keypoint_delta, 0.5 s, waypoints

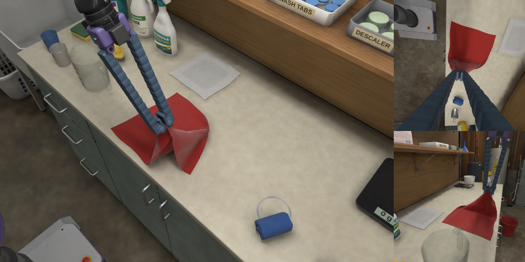R -105 699 562, 32 94 -16, 70 -12 71, 2. Camera 882, -1 80 60, 100 1 0

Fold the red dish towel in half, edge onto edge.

R532584515540471463534472456
